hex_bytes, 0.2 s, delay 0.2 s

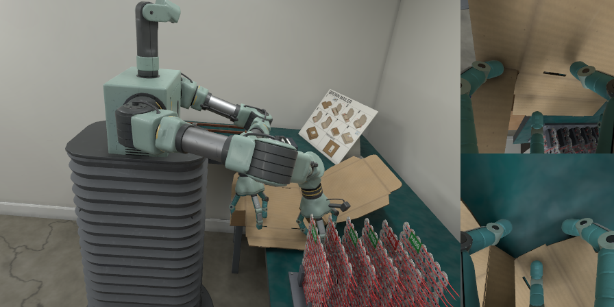R 325 632 852, 34 94 -2, -84 29 -46, 70, tips 0 -43 145, 37 21 146, -38 21 145. L 118 630 909, 19 94 -27, 71 5 70, 91, tips 0 53 147, 47 -27 147, -46 -27 147. Base. Camera 661, 3 41 91, 100 -7 0

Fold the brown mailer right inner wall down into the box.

8008008008008008007608008008008008008007FB81780E8098037FB8008008005F28008008007F4805801800800800800800800
